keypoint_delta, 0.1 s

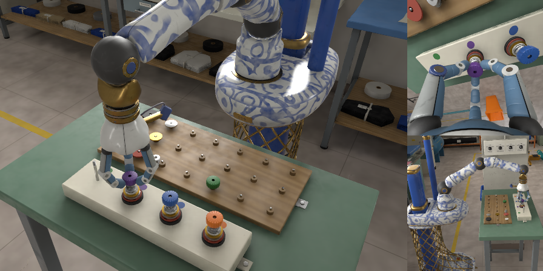R -132 523 534, -1 100 0, 19 1 -98, 24, tips 0 -20 146, 18 9 146, -17 11 146. Base. Camera 1498, 1 62 79, 100 -2 0

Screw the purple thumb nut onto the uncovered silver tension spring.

R500500500518501484483500515t500515493i483491491m516490492 B500500500
